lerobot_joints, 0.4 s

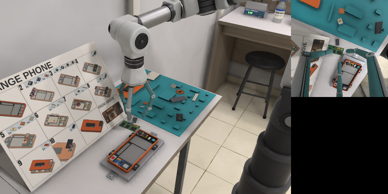R joints 71 12 -91 83 -108 83 83, 458 92 55, 0 0 -100, -98 18 0, 53, tips 0 -33 199, 28 16 199, -28 16 199. Torso joints 437. Base. Camera 50 680 626, 43 -70 -56, -84 -54 3
{"j1.pos": 71.2, "j2.pos": 12.3, "j3.pos": -90.9, "j4.pos": 83.4, "j5.pos": -108.3, "j6.pos": 83.1, "j7.pos": 82.7, "grip.pos": 30, "thumb_x.pos": 0.0, "thumb_y.pos": -32.8, "thumb_z.pos": 199.5, "index_x.pos": 28.4, "index_y.pos": 16.1, "index_z.pos": 199.5, "middle_x.pos": -28.2, "middle_y.pos": 16.4, "middle_z.pos": 199.4, "t1.pos": 437.1, "forward.pos": 0.0, "left.pos": 0.0, "turn_left.pos": 0.0}

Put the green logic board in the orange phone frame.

{"j1.pos": 69.7, "j2.pos": 12.7, "j3.pos": -89.7, "j4.pos": 81.2, "j5.pos": -109.6, "j6.pos": 82.6, "j7.pos": 94.6, "grip.pos": 30, "thumb_x.pos": 0.0, "thumb_y.pos": -32.8, "thumb_z.pos": 199.6, "index_x.pos": 28.3, "index_y.pos": 16.8, "index_z.pos": 200.0, "middle_x.pos": -28.1, "middle_y.pos": 16.5, "middle_z.pos": 200.0, "t1.pos": 437.1, "forward.pos": 0.1, "left.pos": 0.1, "turn_left.pos": 0.0}
